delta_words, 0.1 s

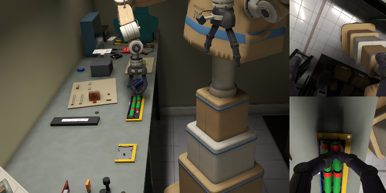R -81 689 1381, -1 100 0, 100 1 -7, 0, tips 0 -10 147, 0 4 145. L 211 355 930, 0 100 0, -44 0 90, 126, tips 0 75 146, 0 -74 147. Base. Camera 730, -4 46 89, 100 8 0

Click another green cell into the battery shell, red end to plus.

R right 4 down 15 away 2 tipright 1t500510497i500492498 L near 1 tipaway 0 B500500500
